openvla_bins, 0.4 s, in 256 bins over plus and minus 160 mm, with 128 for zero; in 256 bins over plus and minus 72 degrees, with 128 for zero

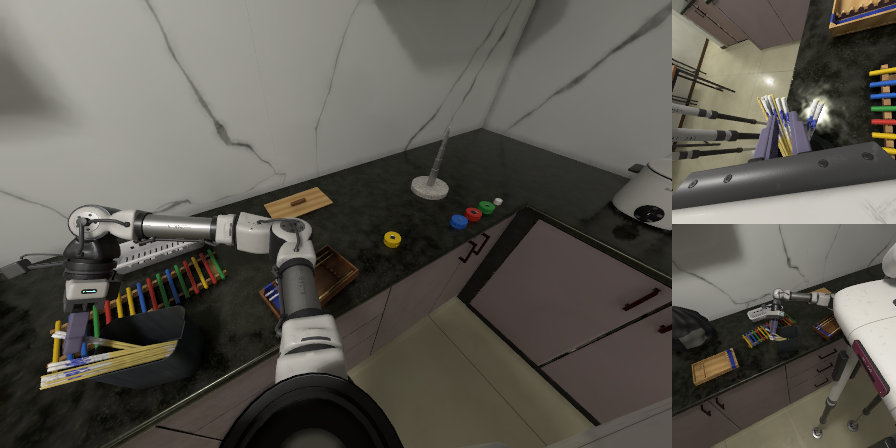R -483 219 412, -13 99 -9, -77 -5 63, 16. Base. Head -14 43. Camera 1479, 0 -73 -68

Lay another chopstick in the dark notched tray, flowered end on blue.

124 143 127 124 126 123 38 128 128 128 128 128
